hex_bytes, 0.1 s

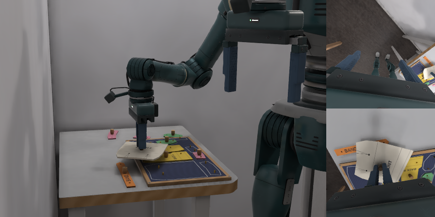R -60 356 1186, 0 100 0, -28 0 96, 12. L 154 116 688, 0 100 0, -67 0 74, 110. Base. Camera 423, 0 21 98, 100 0 0

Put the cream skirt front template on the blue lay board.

76877F8017FA800A3EFFF800800800800800800000800800800
